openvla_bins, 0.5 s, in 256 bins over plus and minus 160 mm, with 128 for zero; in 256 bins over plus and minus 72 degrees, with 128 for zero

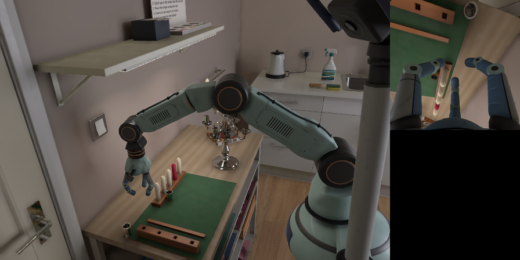R -198 220 1044, 3 90 44, -80 -24 55, 45, tips 0 -31 147, 27 15 146, -26 16 146. Base. Camera 775, -4 -90 -43

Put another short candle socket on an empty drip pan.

97 189 88 128 129 127 82 128 128 128 128 128 128 128 128 128 128 128 128
